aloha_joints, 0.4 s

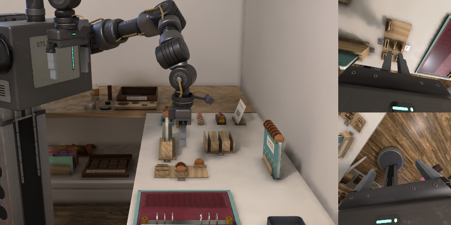R joints 135 28 -90 131 -77 44 -162, 353 -161 342, 0 0 -100, 0 -100 0, 110. L joints 107 0 -124 73 -62 26 -164, 595 64 105, 0 0 -100, 53 -85 0, 16. Torso joints 690. Camera 1223 -1036 570, -50 82 -28, 85 52 0
[1.865, -0.004, -2.156, 1.276, -1.086, 0.449, -2.855, 0.15, 2.359, 0.487, -1.572, 2.283, -1.350, 0.761, -2.827, 1.00, 0.690]

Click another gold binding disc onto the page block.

[1.787, -0.010, -2.183, 1.257, -1.038, 0.384, -2.853, 0.15, 2.358, 0.487, -1.571, 2.283, -1.350, 0.761, -2.826, 1.00, 0.690]
